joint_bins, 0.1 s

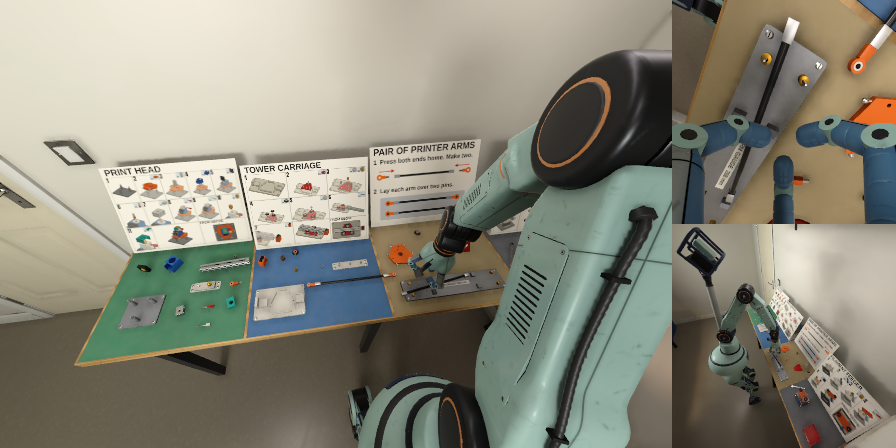R joints 20 23 130 7 22 -26, 338 -130 51, 1 0 -100, 100 0 1, 25, tips 0 -20 132, 18 10 133, -18 10 132. Torso joints 300. Base. Head -8 50. Camera 47 200 696, 64 -9 -77, -14 -99 0

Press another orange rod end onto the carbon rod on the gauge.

113 125 130 125 128 154 45 128 128 128 128 128 128 128 128 128 128 128 128 128 128 128
